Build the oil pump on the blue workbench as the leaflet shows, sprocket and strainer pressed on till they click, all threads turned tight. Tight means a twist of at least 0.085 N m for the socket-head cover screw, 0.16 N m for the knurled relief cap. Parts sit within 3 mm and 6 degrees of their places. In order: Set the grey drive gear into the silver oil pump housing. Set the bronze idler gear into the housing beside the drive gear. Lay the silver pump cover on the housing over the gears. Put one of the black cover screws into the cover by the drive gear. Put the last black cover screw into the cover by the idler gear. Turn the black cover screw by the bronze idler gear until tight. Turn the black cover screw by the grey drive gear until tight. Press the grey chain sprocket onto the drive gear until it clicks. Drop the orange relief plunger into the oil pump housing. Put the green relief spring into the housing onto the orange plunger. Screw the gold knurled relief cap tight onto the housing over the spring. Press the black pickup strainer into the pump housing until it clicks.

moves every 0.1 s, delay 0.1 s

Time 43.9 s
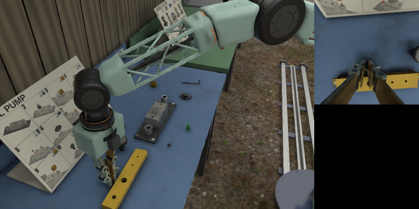C537 R459669381500600499556500583008e568549409

R498498501
hold
hold
hold
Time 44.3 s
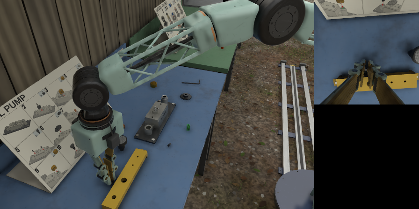C537 R458668381500600499556500583008e567549409

hold
R500498500
R500495500
R499489501501501501500
R499484503503503502500
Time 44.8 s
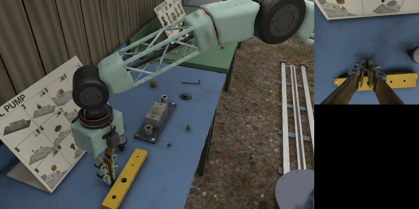C537 R458667381500600500556500583008e568548409

R503481508507506504500
R507481514512509507500
R513480522516511510500
R519481530519512512500
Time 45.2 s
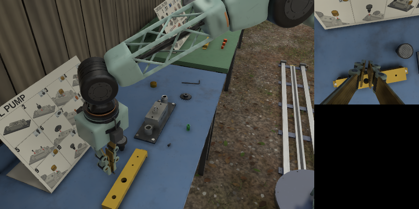C537 R460659386492599511565496576008e572538407

R523485537521511513500
R526487541522509514500
R527488543523507514500
R526489543523506513500
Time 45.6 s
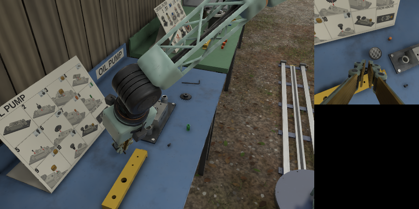C537 R470653403476589540577492564008e583516402

R526491544523505513500
R527492545523504513500
R528492545524504515500
R528494547525505516500
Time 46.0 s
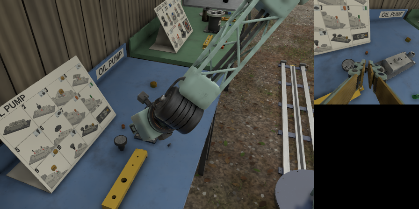C537 R482649422462566565582491557008e590508398

R526497546524506517500
R523501540521505517500
R517506529517504515500
R511511517513504512500
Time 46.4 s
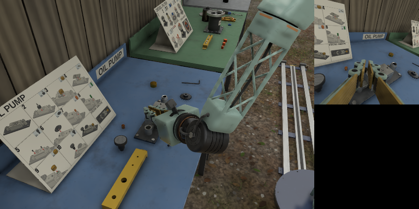C537 R493648441453534582586496551008e587515394

R506512508508503508500
R503510503505502504500
R501505502
R500503501500500500500
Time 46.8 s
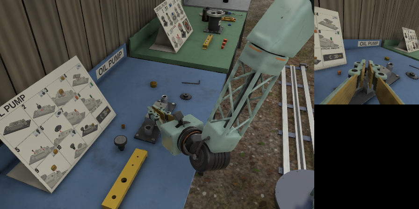C537 R495652444454521586588500547008e582527391

hold
hold
hold
R501500499
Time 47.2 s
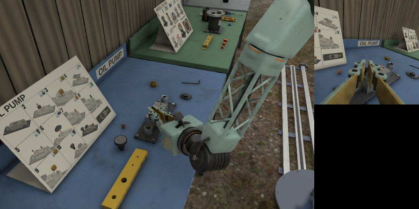C537 R495652444453521586588500548008e581528391

R501501499500500499500
R501502499
R501503499500500498500
R501504498
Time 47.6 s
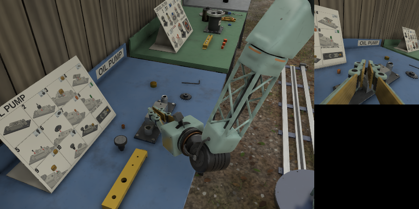C537 R496653444454522586588499548008e581528390

R500505499
R499505500
R500505500
R500500500500500500500
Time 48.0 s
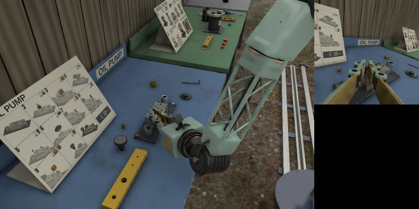C537 R496654443454521586588498547008e581529390

hold
R500500500499500499500
hold
hold
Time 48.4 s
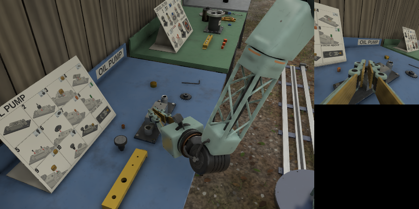C537 R496654443454522586588498548008e581529390

hold
hold
R500499501
hold
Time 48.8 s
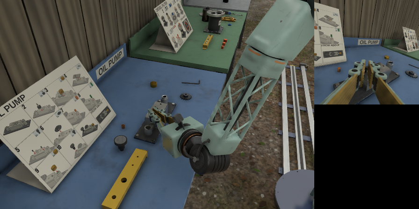C537 R496654443454522586588498548008e581529390

R500498500
hold
R500499500
hold
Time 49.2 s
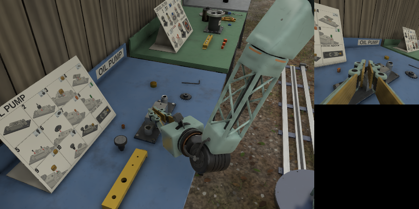C537 R496653444454522586588498548008e582528390

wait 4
R499502500
R499504500
R500505500
R500505500
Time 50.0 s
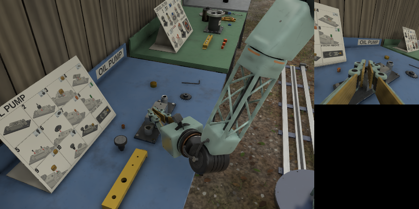C537 R496654444454522586588498547008e581529390

R500500500
hold
hold
hold
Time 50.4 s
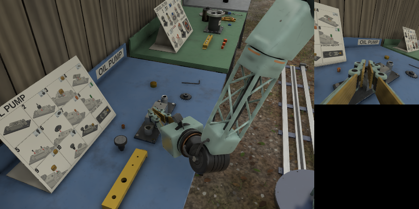C537 R496654444454522586588498547008e581529390

hold
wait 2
R500499500
R500498500
R500498500
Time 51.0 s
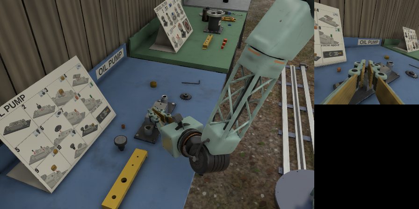C537 R496654444454522586588498548008e581529390

R500499500
R500499500
hold
hold
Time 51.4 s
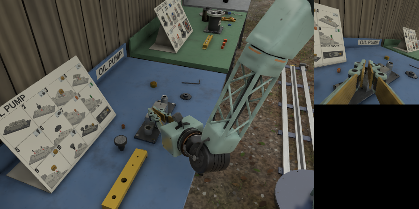C537 R496653444454522586588498548008e581528390

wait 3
R500501500
R500503501
R500504501
R499504501
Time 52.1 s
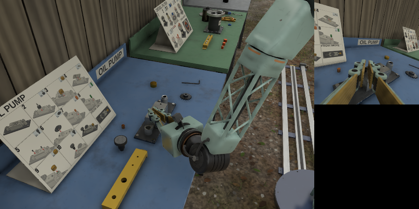C537 R496654444454522586588498547008e581529390

R500505500
R500500500500500500500
hold
hold
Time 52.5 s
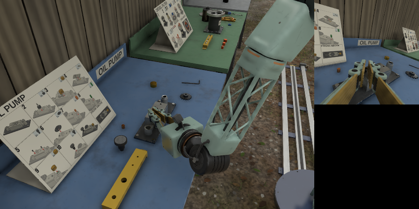C537 R496654444454521586588498548008e581530390

hold
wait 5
R499499500
R499498500
R500498500
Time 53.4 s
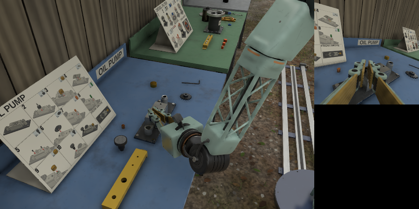C537 R495654444454521586588498548008e581529390

hold
R500499500
hold
hold
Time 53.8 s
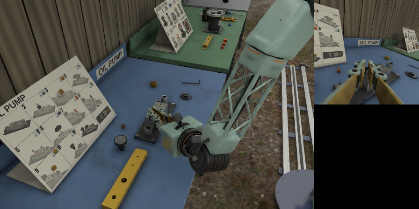C537 R495653444454521586588498548008e581529390

hold
R500501500
hold
R500503500
R501504500
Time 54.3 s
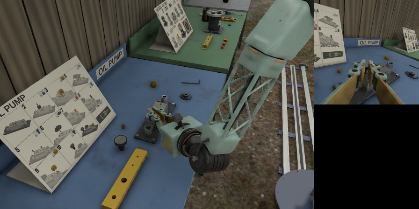C537 R495654444454521586588498547008e581529390

R500505500
R500504500
R500503500
hold
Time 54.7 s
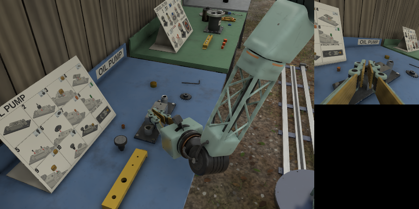C537 R495656444454521586588498547008e581530390

R500501500
hold
hold
R500500500500500499510
hold
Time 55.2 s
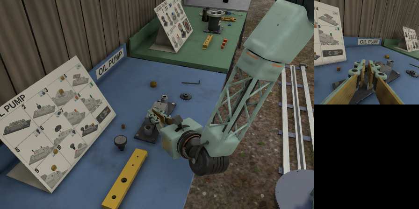C537 R495656444454521586588498548008e580531390

hold
hold
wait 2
R501497499
R501494498499501500506
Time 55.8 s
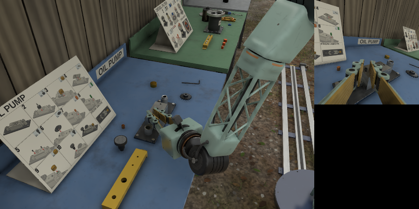C537 R495656444454522586588497548018e580530390

R502489496497503501500
R502487494495507501500
R504488489491514502500
R505494483488520503500
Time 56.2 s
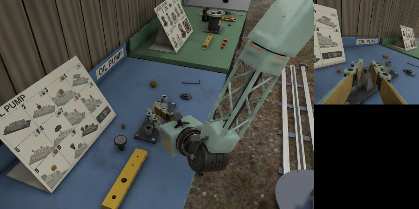C537 R496652442458525587590500543024e583526390

R508499475486525504500
R510504469486529504500
R511507467487530503500
R511509468488529501500
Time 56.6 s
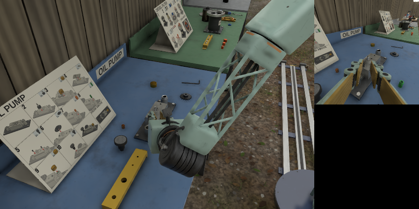C537 R500650432489541591599511507024e582529387

R512510471490527498500
R511512475492524496500
R509514482493519495500
R507513489494515495500
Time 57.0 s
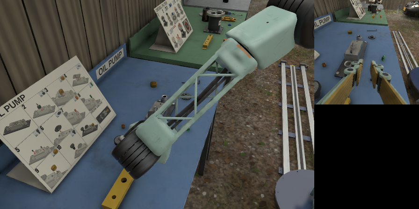C537 R504654418524555580594507466024e576544388

R505511496497510496500
R503509501499505497500
hold
hold
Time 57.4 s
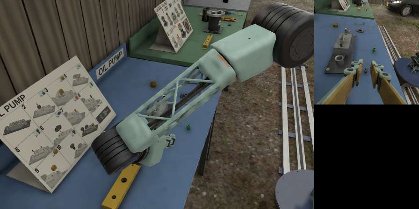C537 R506659415539558572588500452024e571556391

hold
R501505501500501500500
R502509503
R503514506501502500500
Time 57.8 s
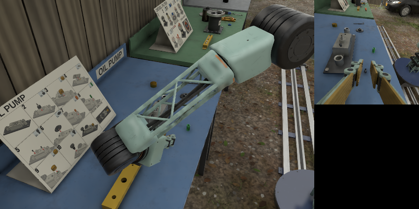C537 R507660415540558571587500451024e571557392

R504517506
R503517505500501500500
R503512504
R501509503
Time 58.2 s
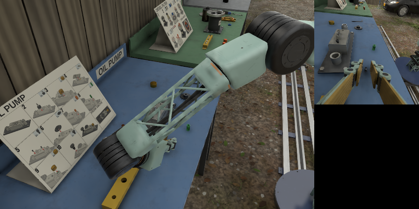C537 R508667418542557571586500449024e570561393

R501506502
hold
R501501501500500500490
R501501500500500500490
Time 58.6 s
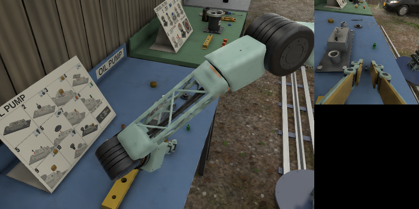C537 R508669419542557571586500449024e569561393

R500501500500500500490
R500501501500500500481
hold
hold
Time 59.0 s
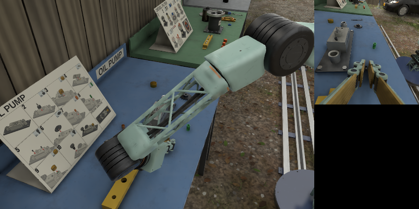C537 R508669419542557571586500449009e569562393

hold
hold
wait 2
R500498500
R500494500499500500500
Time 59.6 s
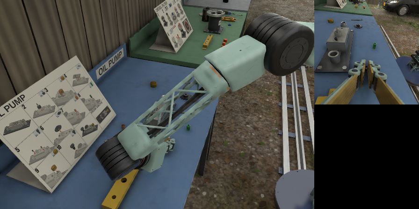C537 R509669419542557571586500449008e569561393

R500486501495498499500
R500479503490496499500
R499476508484495500500
R498478513481494501500
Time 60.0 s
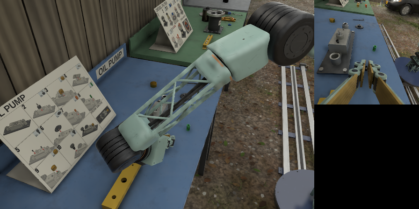C537 R509664419540561569588495453008e571553395

R498480516479494502500
R497483522478495504500
R497485530477495506500
R497487534476496507500
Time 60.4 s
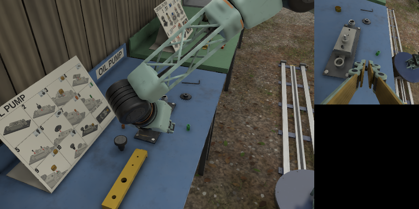C537 R508656427532579553592486465008e577525408

R496488539475498510500
R495490544474501512500
R496491546474503513500
R496492545476504513500
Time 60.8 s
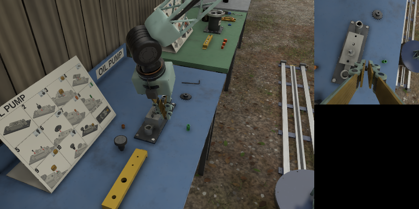C537 R506651444518596523596488473008e586501434

R496494543477505512500
R496498541477506512500
R497501539477506511500
R497504533480505510500
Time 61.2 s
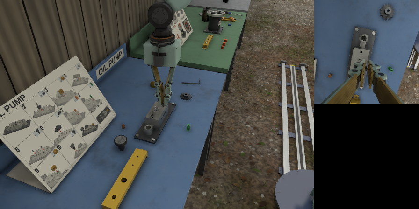C537 R505649462500599489595496469008e595489461

R497510524483504508500
R498513514489503505500
R499510507494502503500
R500506501
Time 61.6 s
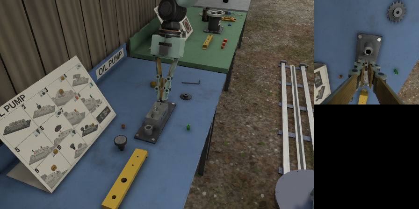C537 R504652473487593465593499464008e597491480

hold
hold
hold
R500500500
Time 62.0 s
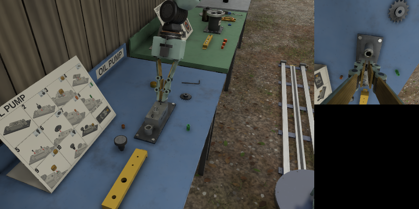C537 R504654474486592464593500463008e596492482

hold
R500501500
hold
R500502500
R501503500
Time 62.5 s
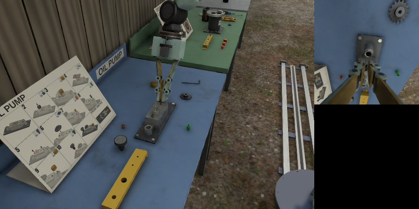C537 R504654474486592464593500463008e596492482

R500505500
R500505500
R500504500
R500502500
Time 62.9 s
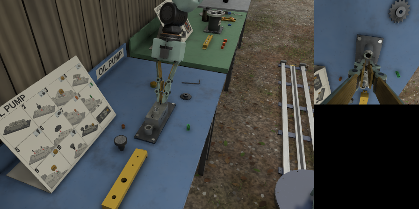C537 R504656474486592464593499463008e595493482

hold
R500500500
hold
hold
R500500500500500500510
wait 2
